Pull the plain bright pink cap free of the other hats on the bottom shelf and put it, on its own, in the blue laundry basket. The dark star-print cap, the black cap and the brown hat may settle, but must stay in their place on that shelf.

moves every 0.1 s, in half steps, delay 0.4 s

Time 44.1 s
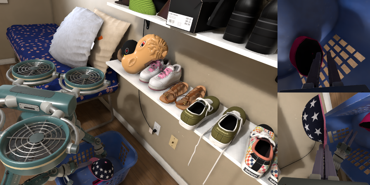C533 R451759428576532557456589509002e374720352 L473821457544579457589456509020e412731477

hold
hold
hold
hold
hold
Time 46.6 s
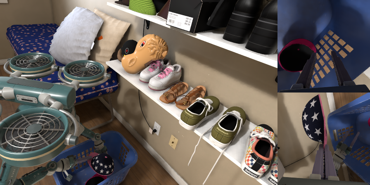C533 R451743428576532557456589509002e375704351 L473805457544579457589456509041e410716477

R500456500e500458500 L500456500e500456500
R500456500e500456500 L502456499e500458500
R502458499e498458501 L500458500e503456501
R502456499e498458501 L500458500e502456499
R500458500e498458501 L500458500e500458500
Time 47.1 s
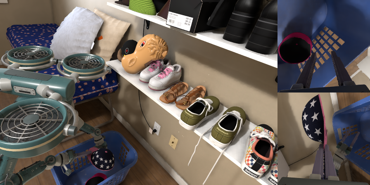C533 R451731428576532557456589509002e375693351 L473793457543579457589456509041e410704476

R500458500e498458501 L500458500e501458502
R500456500e500458500 L500456500e500458500
R501456502e500456500 L500456500e500456500
R500454500e500456500 L500456500e500456500
R500456500e498456501 L500456500e500456500
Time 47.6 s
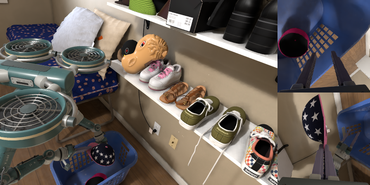C533 R451721428576532557456589509002e375684351 L473783457544579457589456509041e410695476

R500458500e498456501 L500458500e503456501
R501456502e498456501 L500456500e500456500
R500456500e498456501 L501456502e500456500
R500454500e500456500 L500454500e497458499
R500456500e500456500 L500456500e500458500
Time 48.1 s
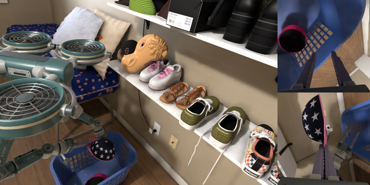C533 R451709428576532557456589508002e375672351 L473771457544579457589456509041e410683476

R500458500e498458501 L499460498e503458501
R500456500e498458501 L500458500e503458501
R500458500e498458501 L500458500e503458501
R502456499e500458500 L500458500e500458500
R503458501e499460503 L502460499e503458501
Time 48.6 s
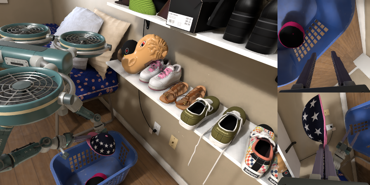C533 R451698428576532557456589508002e375661351 L473759457543579457589456509041e410672476

R501458502e498460501 L500458500e501458502
R500460500e498458501 L500458500e501458502
R500456500e499456498 L500456500e499456498
R500458500e498456501 L500458500e502456499
R500454500e500456500 L500454500e500456500
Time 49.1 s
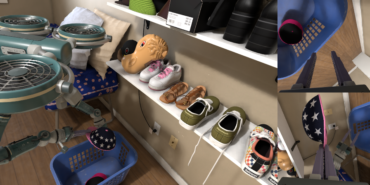C533 R451686428576532557456589509002e375647351 L473748457544579457589456509041e410658476

R500456500e498456501 L500456500e501456502
R500454500e500456500 L500454500e500456500
R500454500e500456500 L500456500e500456500
R500454500e500456500 L500456500e500456500
R500460500e497458504 L500460500e503456501
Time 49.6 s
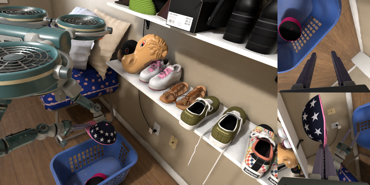C533 R451675428576532557456589509002e375638351 L473737457544579457589455509041e410649476

R500466500e495460507 L500464500e511456503
R500470500e491464509 L500472500e514458506
R500478500e495474507 L500478500e511470503
R500484500e498486501 L501486502e503484501
Re500494500 L500492500e499494498
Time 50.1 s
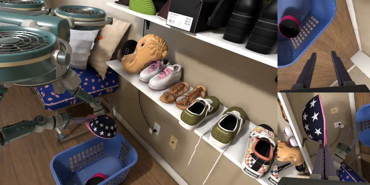C533 R451663428576532557456589509002e375624352 L473725457544579457589455509041e411635477

hold
hold
L498496505500498500490
L493472533496496493500
L485446566493492483500
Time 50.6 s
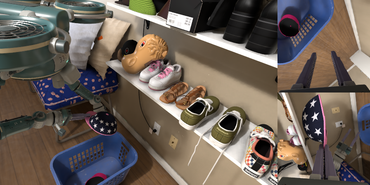C533 R451659428576532557456589509002e374620353 L473721457543579457589456508041e412631477

L477430585494492480500
L476424583498492483500
L478420579501492484500
L479420576502490486500
L478418575502490487500
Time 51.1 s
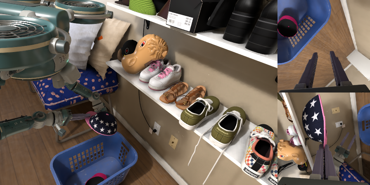C533 R451659428576532557456589509002e374620352 L471713466551574457585450513031e400632479

L477416573503492489500
L476414571503492489500
L475412569503490489500e456482512
L476410567503490489500
L477408564504490491500
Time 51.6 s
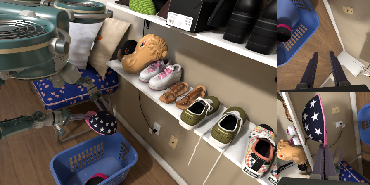C533 R451659428576532557456589509002e374620352 L465693487563568463577439519031e383628484

L478408566506490490500
L477408564506490490500
L477408564507490492500
L479406563507490492500
L482406564509488491500
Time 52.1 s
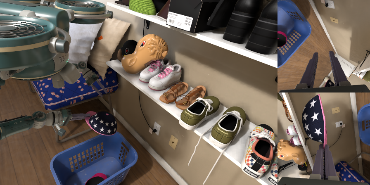C533 R451659428576532557456589509002e374620352 L459669505571564471570432522031e372623488

L482406566509488491500
L486408568510486493500
L492410572510484493500
L501414579512482494500
L510420587514480493500
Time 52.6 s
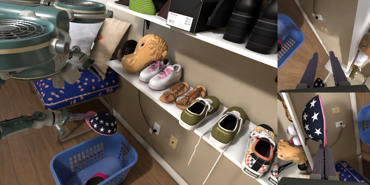C533 R451659428576532557456589509002e374620352 L453645521578561484563426523031e365617495

L521432595514478493500
L528440601515478494500
L535446601515478494500
L538450602515476494500
L540454601515476494500
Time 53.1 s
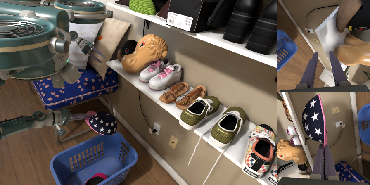C533 R451659428576532557456589509002e374620352 L452625539581558500557421524031e365612505

L542456602515476494500
L547460602515476494500
L551466597514478497500
L557480579510484497500
L565496559506492499500
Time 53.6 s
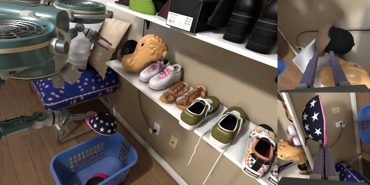C533 R451659428576532557456589509002e374620352 L461610568582552525547415523031e377606524

L569508545
L571512540
L571514540
L565514538
L540508524
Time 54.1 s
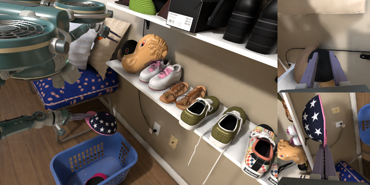C533 R451659428576532557456589509002e374620352 L476605588579548539542412522031e391599534

hold
L500504500500498500500
hold
hold
L507500492
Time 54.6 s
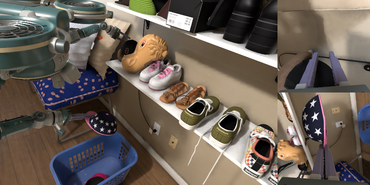C533 R451659428576532557456589509002e374620352 L491607596579547540542412522031e402592539

L511500483
L514500479
L513502477
L515500476502502499500
L515500476
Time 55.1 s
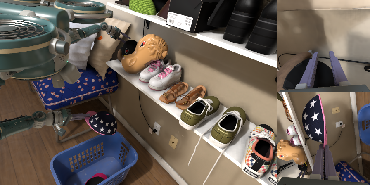C533 R451659428576532557456589509002e374620352 L492607595578547540542412522031e402593538

L514500479
L514500479
L516502478
L515502476
L513502477
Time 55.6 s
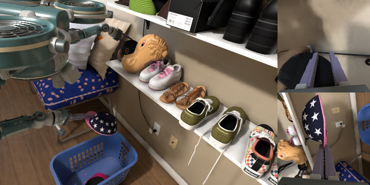C533 R451659428576532557456589509002e374620352 L496607589579547540542412521031e402594538

L512502480
L509502486
hold
hold
hold
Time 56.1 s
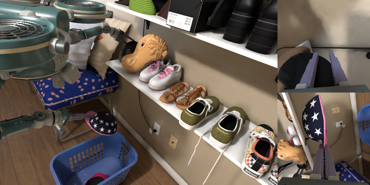C533 R451659428576532557456589509002e374620352 L499607584579547540542412521030e403594538

L502502495
L504502491
L505500488
L506500490
hold
hold
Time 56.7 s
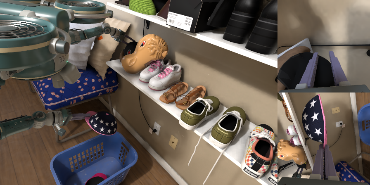C533 R451659428576532557456589509002e374620352 L500607582579547540542412521031e404594538

hold
L488494504
L475490509
L456482507
L445474499e462514493
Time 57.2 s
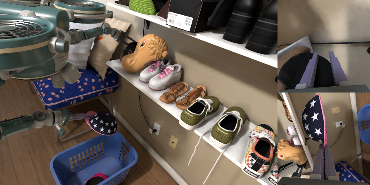C533 R451659428576532557456589509002e374620352 L501607581579547540542412521031e404594538

L435468493e457514491
L431468484500502500500
L428482461497512499500
L427502434495522498500
L437520414493528495500
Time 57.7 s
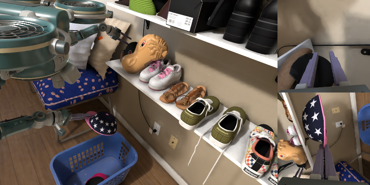C533 R451659428576532557456589509002e374620352 L489602581579547540542412521031e396597536

L452534401491532496500
L469542394490534494500
L479548391490534494500e457534444
L485552390488532495500
L489552393489532497500
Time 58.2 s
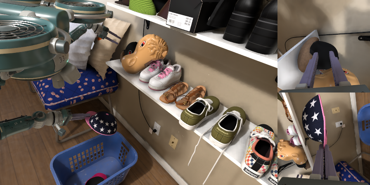C533 R451659428576532557456589509002e374620352 L473602567585546526542411518031e385605529

L493552391488532495500
L493552393488530495500
L493554393489530497500
L494554395490528498500
L495554396490526498500
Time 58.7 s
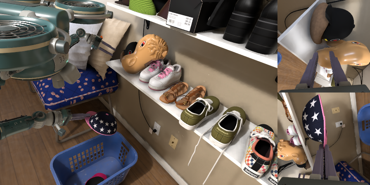C533 R451659428576532557456589509002e374620352 L468616537590542494543411513031e374616511

L494554397492526497500
L494554397492524497500
L492552398492524497500
L491550396493522499500
L487548398493522499500
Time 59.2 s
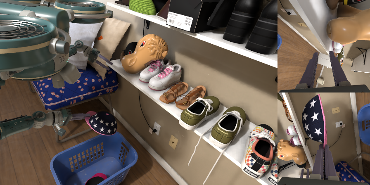C533 R451659428576532557456589509002e374620352 L467629512588539472543410511031e371620500

L485546397493520499500
L481544399494520501500
L476542398496520500500e486488469
L469538399496520500500e477482487
L457534401496518500500e469476493
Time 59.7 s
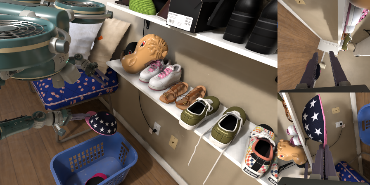C533 R451659428576532557456589509002e374620352 L464643482580534451543410508031e369621483

L448528405496516502500e465470498
L437520411500510504500e457458495
L438516417503506505500e455454501
L470516430e480480501
L510520441e511512503
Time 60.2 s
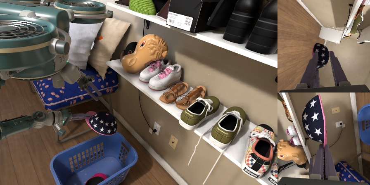C533 R451659428576532557456589509002e374620352 L455653455571531437544410505031e362616478

R503498501 L537522449e530534502
L543522457e537536492
L527514474e526522489
L509504491e509506495
hold
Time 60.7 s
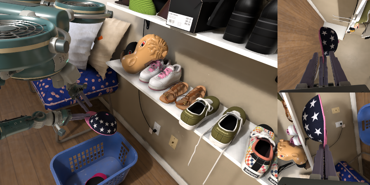C533 R451659428576532557456589509002e374620352 L451658437569533436546411503031e360614478

L498500501501500502470
L500500500
hold
hold
hold
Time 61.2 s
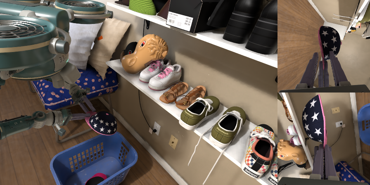C533 R451659428576532557456589509002e374620352 L455660434569534436546411502031e363616476

hold
hold
hold
hold
hold
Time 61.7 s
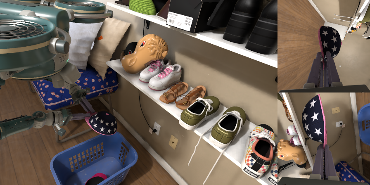C533 R451659428576532557456589509002e374620352 L455660434569534436546411502009e363616476

R499502498498500501524
hold
hold
hold
hold
R500502500
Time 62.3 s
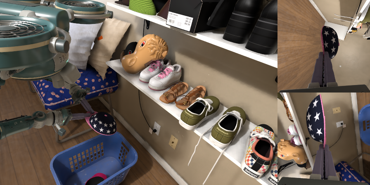C533 R452658428576531557457590508001e374620353 L454660434568535436547412503002e363616476

hold
hold
R493496495
R478490484
R463484472
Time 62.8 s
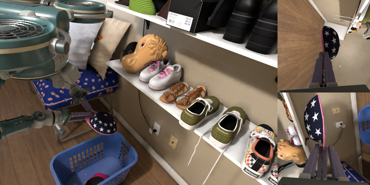C533 R451659428576532557456590508025e374620353 L455660434569534436547412502002e363616476

R452480464
R459484469e440464498
R478492484e464480505
Re488496504
hold
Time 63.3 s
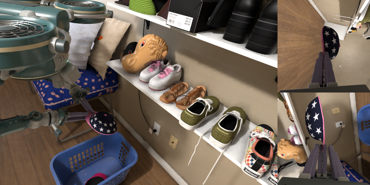C533 R446656424576532557456589508025e366615350 L455660434569534436547412502002e363616476

hold
hold
L502486542499500498500
L501472583498498496500
L500464604498496496500
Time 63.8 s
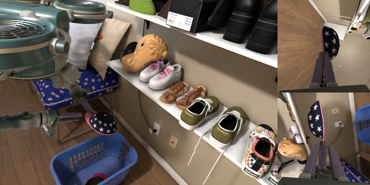C533 R442655421576532557456590508025e362612350 L455660434569534436547412502002e363617476

L499462602499496498500
L498460600501494497500
L496458599500492496500
L490456598500492496500
L486456598501492497500e483472520
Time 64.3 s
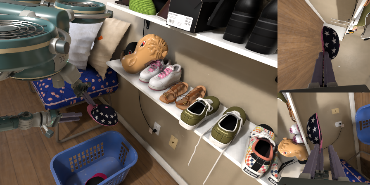C533 R442655421576532557456590508025e362612350 L454655448570533437545411504002e361615485

L484452594503490496500e486482494
L479450594503488496500e489494474
L475446590503488496500e493502470
L471444587503488496500e499508473
L468440585505486497500e503510476
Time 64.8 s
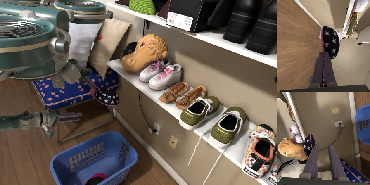C533 R442655421576532557456590508025e362612350 L452643476574532441543410505002e356607495

L466440581506484499500e507512483
L466436581506484499500e510516493
L466436581508482498500e513514507
L469438584509480500500e510510519
L476438587510478502500e508500532
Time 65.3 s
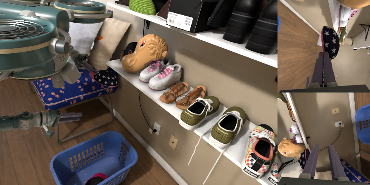C533 R442655421576532557456590508025e362612350 L445629497580532450541409506002e355608491

L485438592512478501500e510496545
L496440592513476500500e514494552
L514440592512476498500e513486559
L534440586512478498500e523488565
L557446574512482496500e536494569
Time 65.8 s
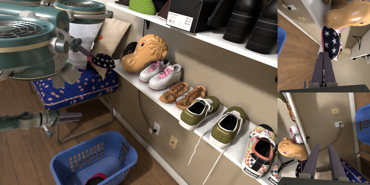C533 R442655421576532557456590508025e362612350 L436611520587537468541409504002e358609497

L575448562511484494500e541490569
L589456544509488495500
L596462533509490495500
L601468524509492495500
L596472515508494498500
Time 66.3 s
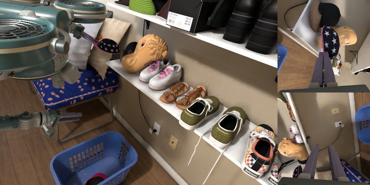C533 R442655421576532557456590508025e362612350 L444596542592539489539408501002e365606514

L561484509
L524496503
L503502501
L500502500501500497500
hold
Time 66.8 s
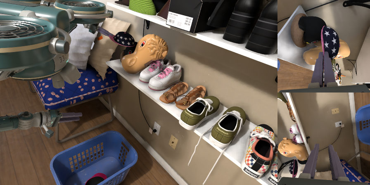C533 R442655421576532557456590508025e362612350 L466587548593537497537407497002e374599527

L500500500
L505500504
L530504523
L556510543
L567516551500498500500
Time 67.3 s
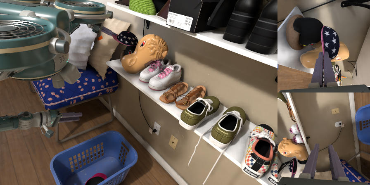C533 R442655421576532557456590508025e362612350 L470586549593536498536407496002e376599529

L560522545
L541528531
L520532517
L505528506
L501522502
